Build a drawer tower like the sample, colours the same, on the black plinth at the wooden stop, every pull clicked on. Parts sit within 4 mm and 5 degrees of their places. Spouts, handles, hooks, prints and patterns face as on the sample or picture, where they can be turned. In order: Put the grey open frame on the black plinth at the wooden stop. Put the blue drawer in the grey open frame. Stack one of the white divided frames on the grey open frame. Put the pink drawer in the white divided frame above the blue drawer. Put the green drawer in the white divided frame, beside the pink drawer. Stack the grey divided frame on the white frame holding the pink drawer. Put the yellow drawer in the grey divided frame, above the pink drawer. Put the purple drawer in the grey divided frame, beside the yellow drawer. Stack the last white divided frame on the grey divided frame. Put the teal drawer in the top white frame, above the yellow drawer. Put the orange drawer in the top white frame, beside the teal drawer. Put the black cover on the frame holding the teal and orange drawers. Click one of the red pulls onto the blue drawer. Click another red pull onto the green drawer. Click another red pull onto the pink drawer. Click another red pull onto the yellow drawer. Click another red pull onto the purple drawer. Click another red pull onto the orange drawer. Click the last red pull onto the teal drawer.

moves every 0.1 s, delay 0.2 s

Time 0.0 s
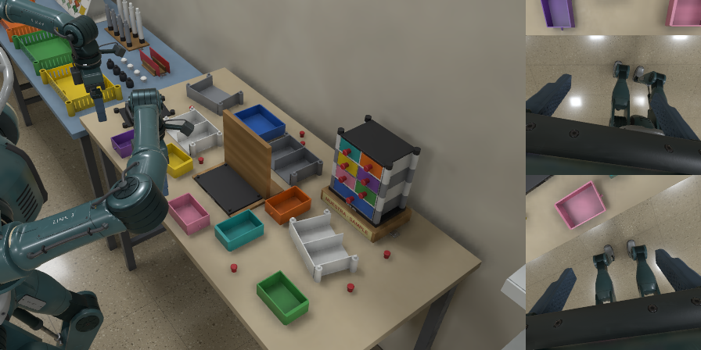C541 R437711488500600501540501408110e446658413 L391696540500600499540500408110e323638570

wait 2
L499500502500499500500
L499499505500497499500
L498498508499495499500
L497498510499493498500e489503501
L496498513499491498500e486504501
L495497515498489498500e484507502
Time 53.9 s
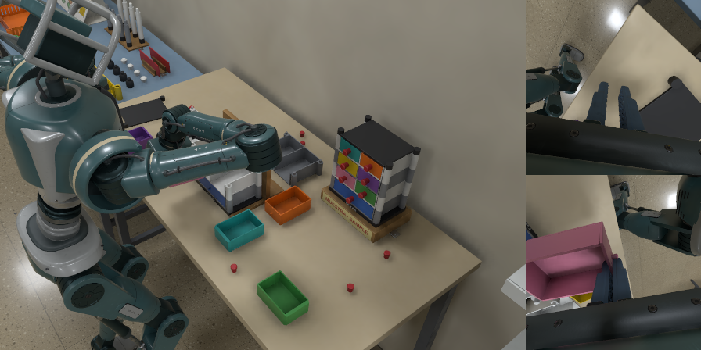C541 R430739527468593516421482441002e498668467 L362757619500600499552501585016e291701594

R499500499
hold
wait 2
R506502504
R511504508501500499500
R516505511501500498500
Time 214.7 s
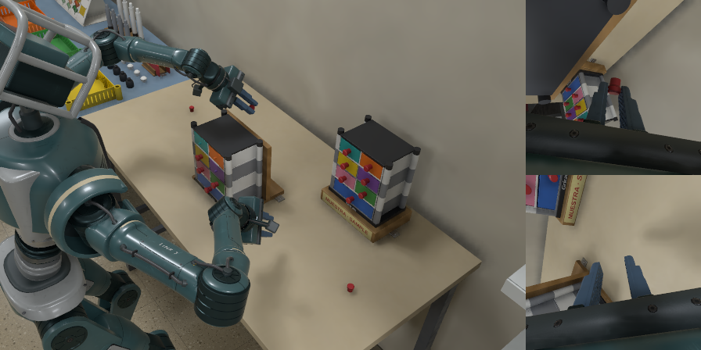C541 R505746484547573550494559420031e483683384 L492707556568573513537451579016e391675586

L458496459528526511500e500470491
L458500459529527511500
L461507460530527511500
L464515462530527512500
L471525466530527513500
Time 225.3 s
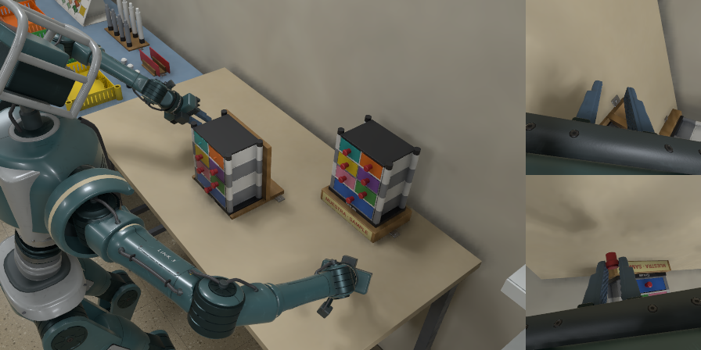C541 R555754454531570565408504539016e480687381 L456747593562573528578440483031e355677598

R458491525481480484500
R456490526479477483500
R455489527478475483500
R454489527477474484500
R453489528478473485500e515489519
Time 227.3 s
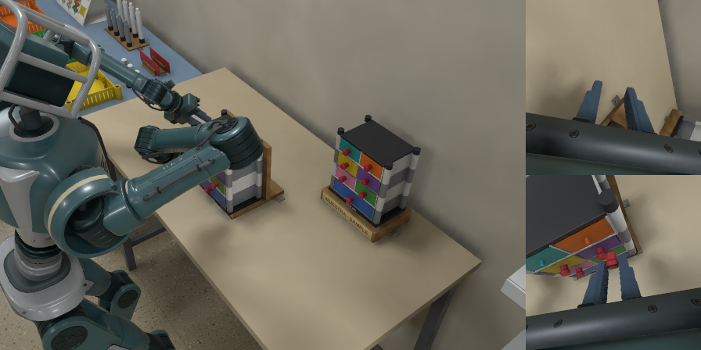C541 R462727516553575540550511414016e486652453 L456747593562573528578440483031e355677598

hold
hold
R502501501
R503501502499500500500
R504501502
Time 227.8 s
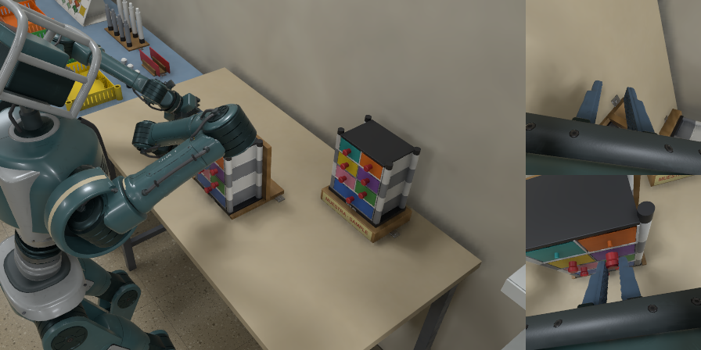C541 R462726521555573542560500420016e484650457 L456746593562573528578440483031e355677598

R504500503
R505500504
R506500504
R505500503
R504500503
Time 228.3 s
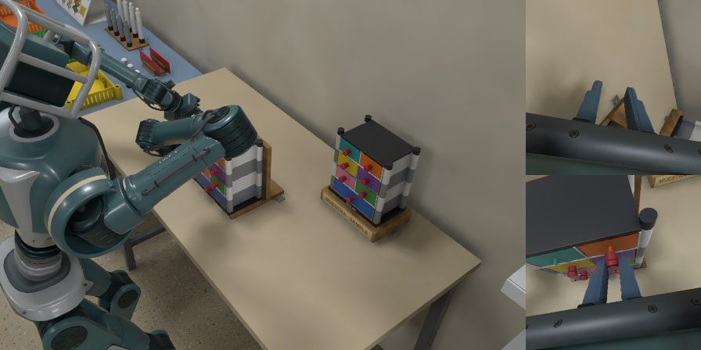C541 R464726522555573541560500420016e484650456 L456746593562573528578440483031e355677598

hold
hold
hold
R503500502
R505500503
R506500504
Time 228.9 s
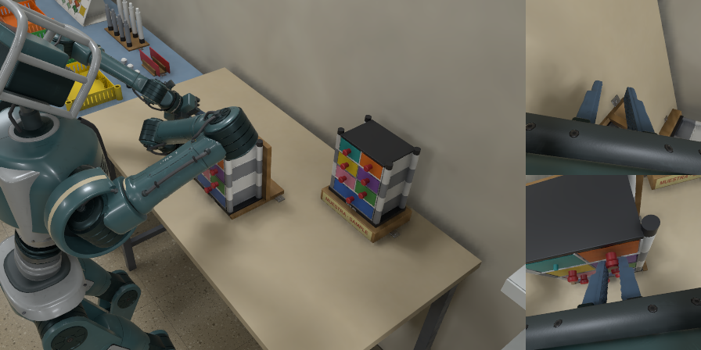C541 R466726523555573541560500420016e484651456 L456746593562573528578440483031e355677598

R507500505
hold
hold
R506500504
R504500503501501499500
R503500502
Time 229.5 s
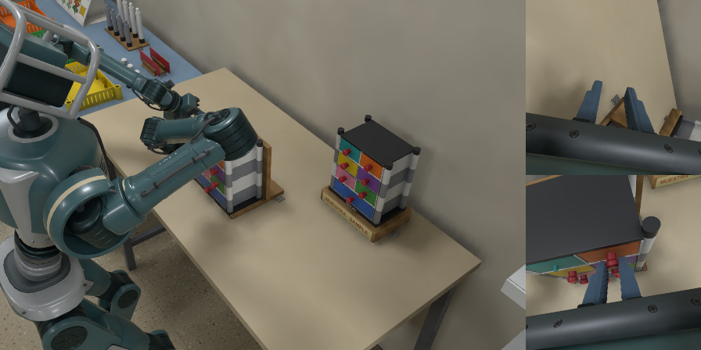C541 R466726523554574541560500420016e485651455 L455746593562573528578440483031e355677598

R502500501
hold
hold
R502500501500500500515 L498501505496496498503
L495502512490491496500
L491503522482484493500
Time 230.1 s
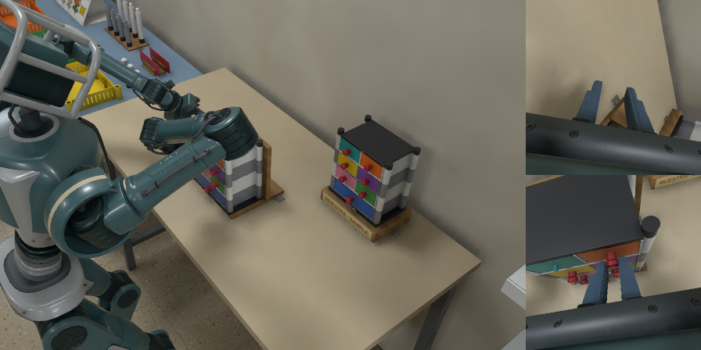C541 R466726523555573541560500420016e485651456 L456746593562573528578440483031e355677598

R499500500 L487503530475477490500
R495494497 L484504539470472489500e475508500
R491489493 L482506544468471489500
R491488486500504506500 L480506548468472489500
R495491478498509513500 L479507551468472489500
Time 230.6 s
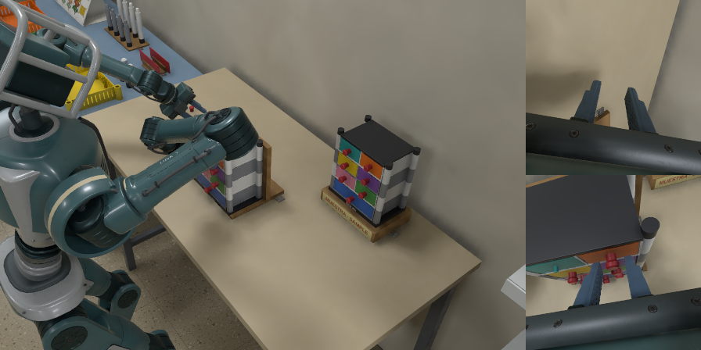C541 R466725523554573541560500420031e485650455 L450748607563574522566433533034e345681598

R506497465496514520500 L480505552467472489500
R517504454494519526500 L481506549467473490500
R525510448492524529500 L485507542467475492500
R529513448491526529500 L489510535469477493500
R529514452490525526500 L496511522477483494500
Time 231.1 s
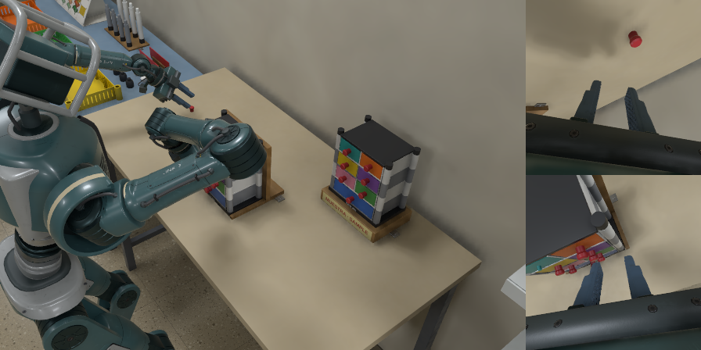C541 R467722508538589526541509409031e490651436 L439751635569572513520465592034e338687597

R526512459491522522500 L501511510486489497500
R519508470493515514500e496512474 L502507503494495499500
R512505481495508508500e496504486
R505501492e499503495
R502500498499501500500
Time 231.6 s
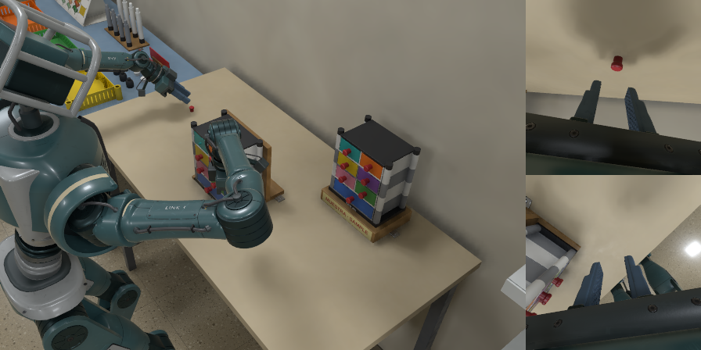C541 R481728485502600503497503400031e492663410 L437756646572569505492501600034e343694598

L500500500500500500500
hold
L500501500
L502508500
L505515500
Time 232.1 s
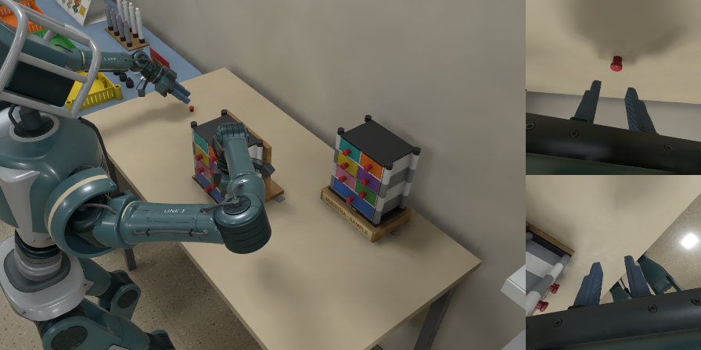C541 R483728482499600500494500400031e492664408 L437756646572569506491501600034e342694598

L507519500
L507519500
L506515500
L503509501
L501504501500499500500
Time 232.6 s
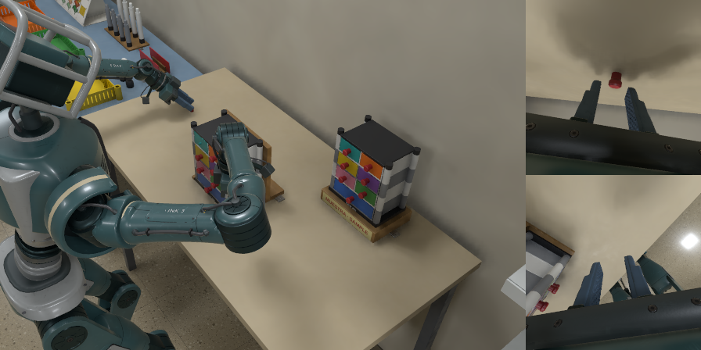C541 R483728482499600500494500400031e492664408 L440765646572569505491501600034e347698597

L500502500
hold
L500500499500500500466
hold
hold
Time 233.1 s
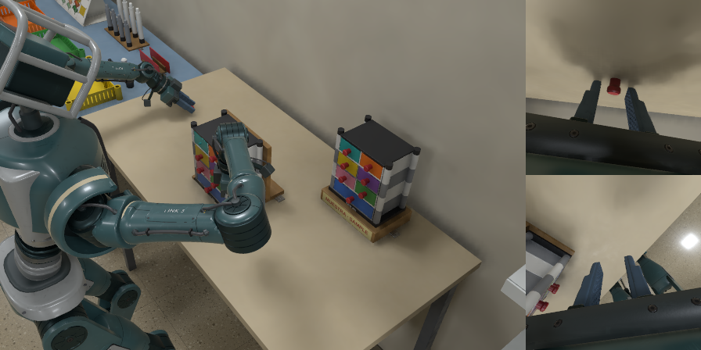C541 R483728482499600500494500400031e492664408 L441766646572569506491501600034e348700597

hold
hold
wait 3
L500499501
L500495501
L500489500
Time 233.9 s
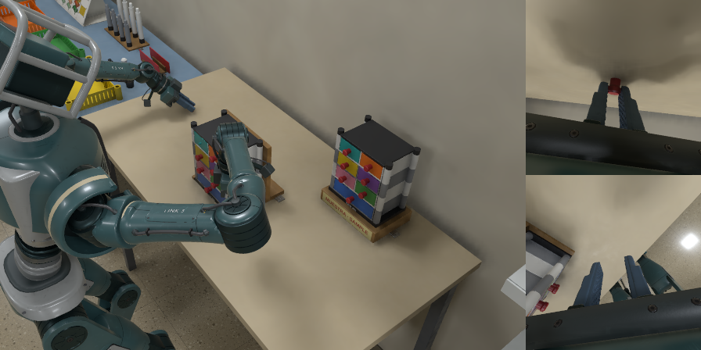C541 R483728482499600500494500400031e492664408 L441766646572569506491501600016e348699597

L500482499
L500476500
L500479500
L500486500
hold
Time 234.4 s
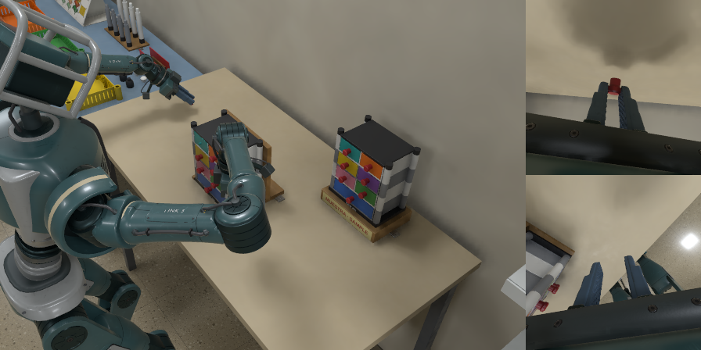C541 R483728482499600500494500400031e492664408 L440758646572569506490501600016e346695598

L501498500
hold
hold
L500498493503502500500
L500496484506505501500
L499493470512510504500
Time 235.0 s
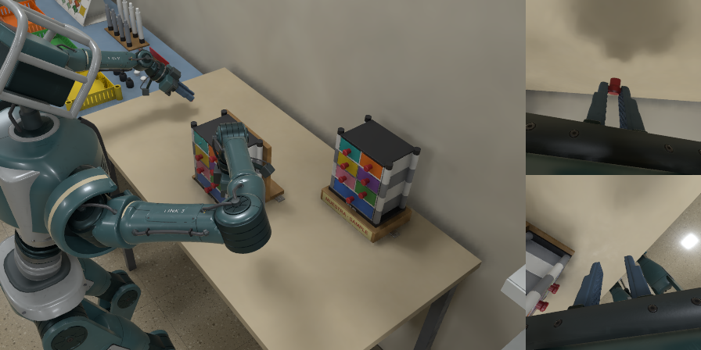C541 R483728482499600500494500400031e492664408 L441755646572569506491500600016e345694598

L498491457518516508500
R500500500 L497489448523521511500
L496488443526525514500e491476498
L495489441526528516500
L495489440525529517500
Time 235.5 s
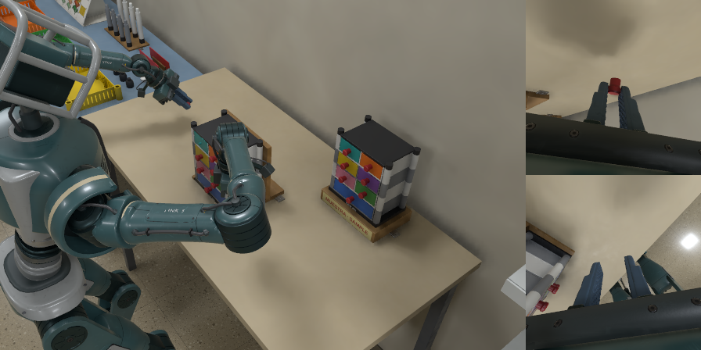C541 R483728482499600500494500400031e492664408 L440750624565576510521470593016e337686597

L494489441524529516500
L495488441523529515500
L496488441522529513500e519483501
L496487440521530512500e525480500
L498487441521530510500e531479499
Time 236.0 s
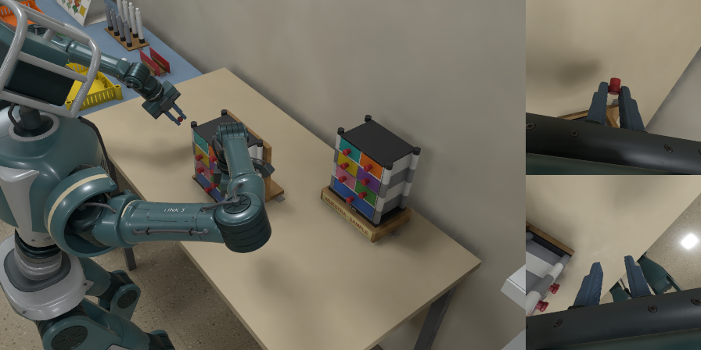C541 R483728483499600500494500400031e492664408 L437744591549586517573449546016e338677597

L500486441521530509500e540479497
L504484442522529507500e550475492
L509484443523529506500
L514482444525530505500
L519481446526530505500
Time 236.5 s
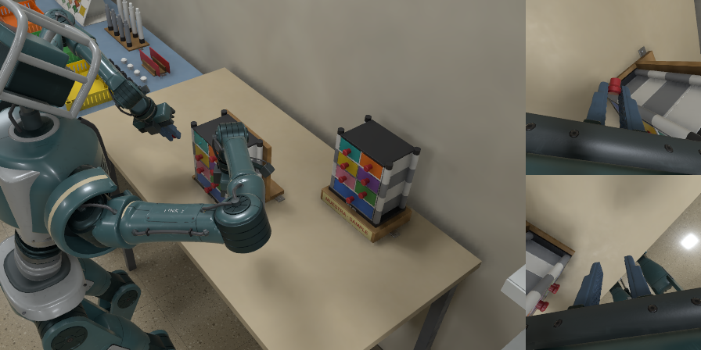C541 R483728483499600500494500400031e492664408 L436736559547584527588458478016e358665596

L524482454527528506500
L526485465525526507500e547472456
L522490481518519506500
L515495495511511504500
L507498501
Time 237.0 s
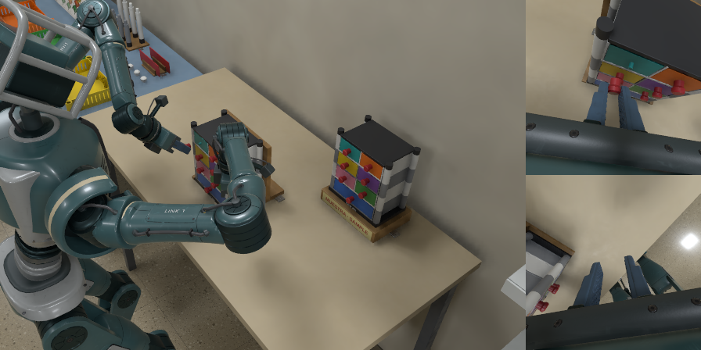C541 R483728482499600500494500400031e492664408 L448727536555574538563493423016e391649576

L502499501501501500500
L501500500
hold
hold
hold
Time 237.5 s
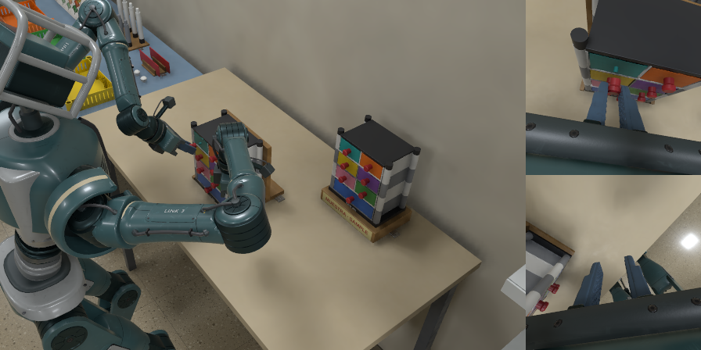C541 R483728482499600500494500400031e492664408 L451726535556573540559499419016e394647573

L501500501500500501500
L502500503
L503501504500500501500
L503501504
L504500504
L505500504
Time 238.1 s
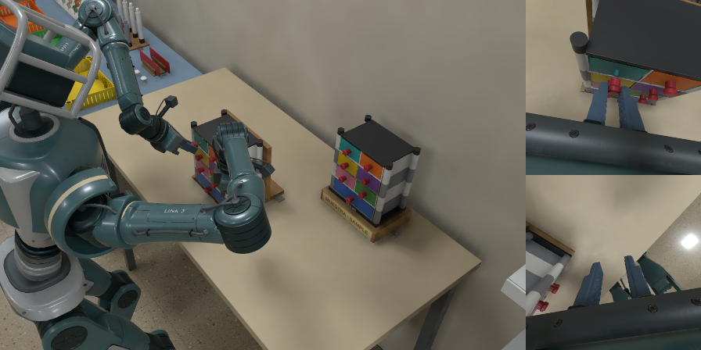C541 R483728483499600500494500400031e492664408 L452726537555574540559500419016e394647573

L505500504
L504500503
L503500502
L501500501
hold
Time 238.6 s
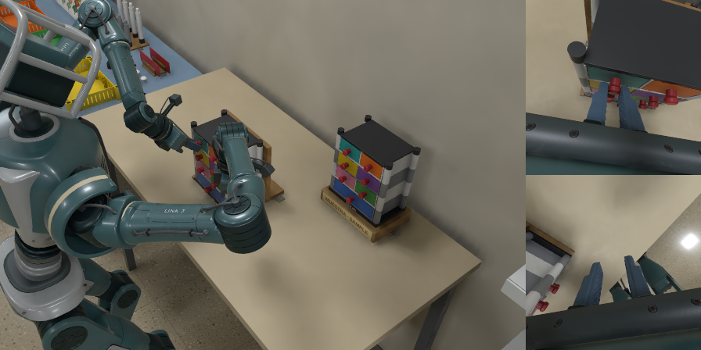C541 R483728483499600500494500400031e492664408 L454727538555574540558500419016e393648574

hold
L503500502
L505500503
L506500505
L507500505
L507500506
hold
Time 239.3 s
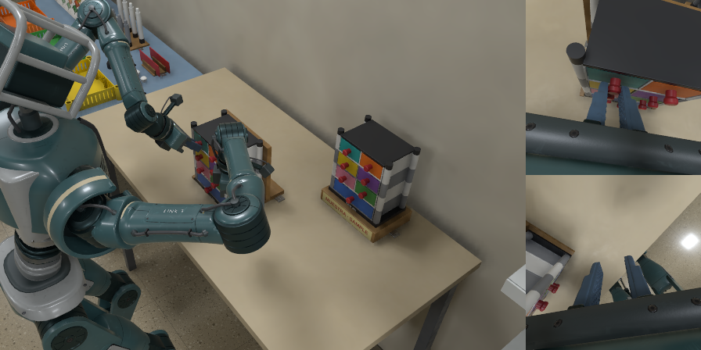C541 R482728482500600500494500400031e492664408 L454727539554574539558500419016e393648574

L506500505
L504500504
L503500503
L502500502
hold
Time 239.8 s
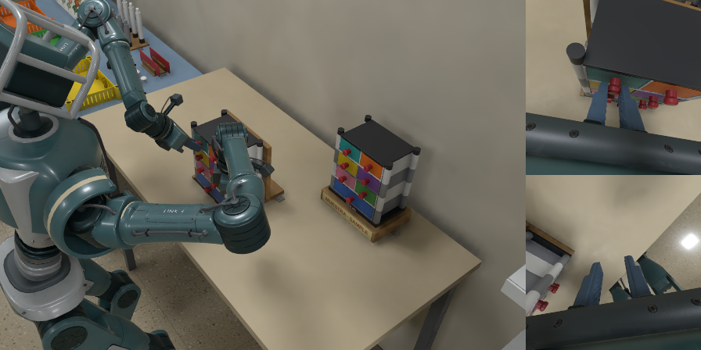C541 R483728482499600500494500400031e492664408 L454727539555574539558500419016e393648574

hold
R496500497 L502500502500500500515
R490500492 L501499501
R482500487 L498495499
R476500483500500500540 L492490494499499500500
R479500484500500500540e495499487 L484485493494496502500
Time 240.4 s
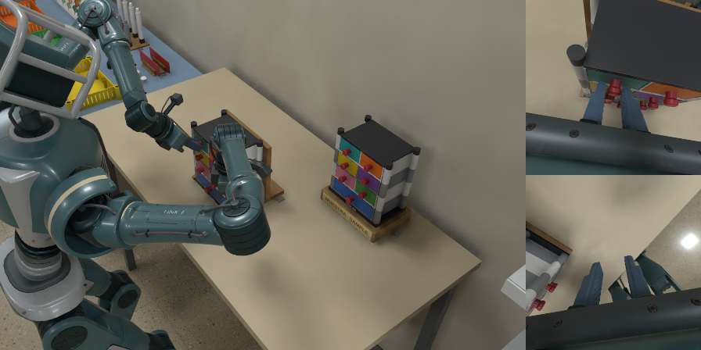C541 R481728481499600500494500400031e491664407 L454726539555574539558500419026e393648574

R486500489500500500540 L477483496489492506540
R493500496500500500540 L466483505483486511540
R498500499500500500540 L456484513478480515540
R500500500500500501540 L449484517476477516540
R500500500500500501540 L448484519476475517540e445509523
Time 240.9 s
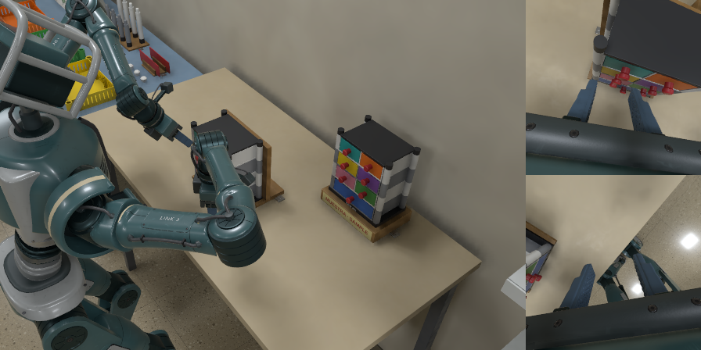C541 R472728474500600500494500400059e489665401 L444719538543584533568494427049e383644579

R500500500499500500533 L454486517478475517540
L463488514482478516534
R501501500500500500500 L474492510488484512500
L484495506493490508500
R500500500 L492498503
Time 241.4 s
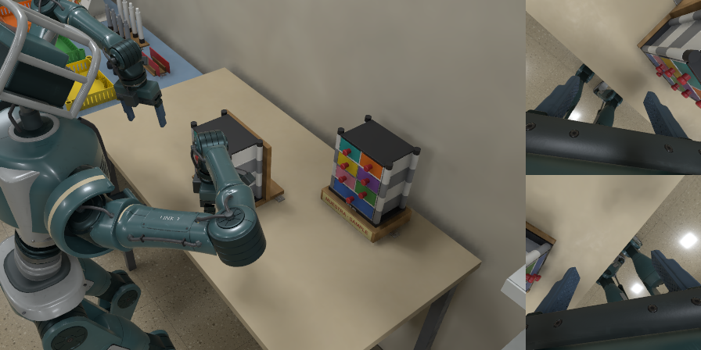C541 R472728474499600500494500400104e489665402 L419710546506600505594496467094e357650590

hold
hold
hold
hold
hold
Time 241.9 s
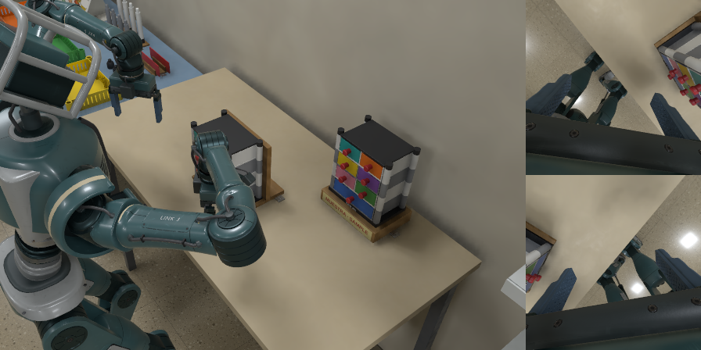C541 R472728474499600500494500400110e489665401 L415709548499600499597501476110e353651591

hold
hold
hold
hold
hold
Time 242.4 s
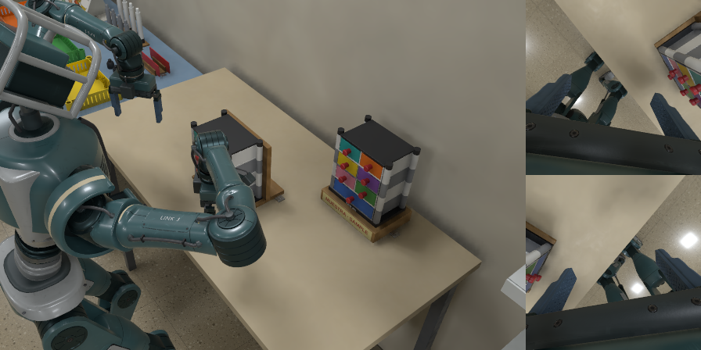C541 R472728474499600500494500400110e489665401 L415709548499600500597501476110e353651591

done
